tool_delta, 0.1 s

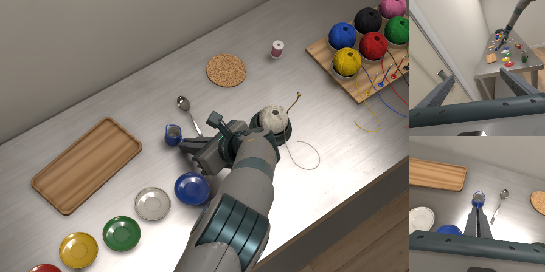R 65 1323 755, -50 74 44, 66 0 75, 4. L -618 1073 235, 52 24 82, 78 25 -57, 128. Camera 1354, 7 86 51, 100 -8 0

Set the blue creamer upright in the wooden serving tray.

R501499500500500500496 L500500500500500500500
